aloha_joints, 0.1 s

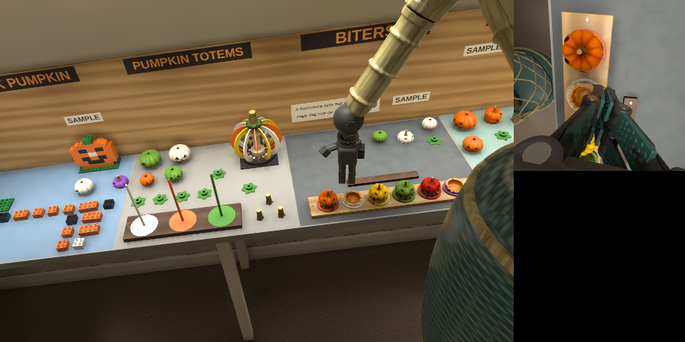R joints 130 17 20 117 -61 -31 13, 637 -161 97, -1 0 -100, 71 -71 0, 1. Torso joints 690. Base. Camera -64 557 1054, 65 -37 -67, -58 -81 -12
[2.268, 0.301, 0.357, 2.049, -1.060, -0.539, 0.225, 0.01, 0.690, 0.000, 0.000, 0.000]

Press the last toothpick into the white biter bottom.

[2.243, 0.280, 0.339, 2.044, -1.078, -0.500, 0.244, 0.00, 0.690, 0.000, 0.000, 0.000]
